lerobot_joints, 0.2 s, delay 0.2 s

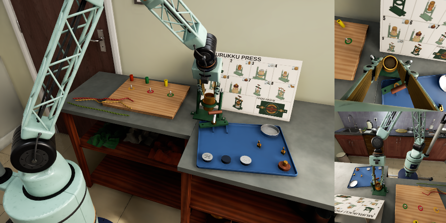R joints 46 28 109 46 30 -84, 679 -508 169, 50 -1 -87, -1 -100 0, 52. Torso joints 21. Base. Camera -412 -680 806, 77 29 -57, 33 -94 -3
{"j1.pos": 46.5, "j2.pos": 27.7, "j3.pos": 108.9, "j4.pos": 46.2, "j5.pos": 29.7, "j6.pos": -83.7, "grip.pos": 29, "t1.pos": 21.0, "forward.pos": 0.0, "left.pos": 0.0, "turn_left.pos": 0.0}

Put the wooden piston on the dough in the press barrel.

{"j1.pos": 47.2, "j2.pos": 26.6, "j3.pos": 108.7, "j4.pos": 44.6, "j5.pos": 30.7, "j6.pos": -82.0, "grip.pos": 29, "t1.pos": 21.1, "forward.pos": 0.0, "left.pos": -0.2, "turn_left.pos": 0.0}
